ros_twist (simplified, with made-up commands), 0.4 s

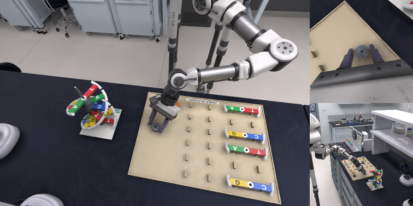R 732 -160 31, 56 -32 -76, -48 -87 1, 49. Base. Camera 1009 -79 668, -52 -14 -84, -17 98 -6

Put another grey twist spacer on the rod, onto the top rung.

twist: {linear: {x: -0.001, y: 0.000, z: -0.002}, angular: {x: 0.00, y: 0.00, z: 0.00}}
gripper: {position: 0.030}
cmd_vel: {linear: {x: 0.000, y: 0.000}, angular: {z: 0.000}}
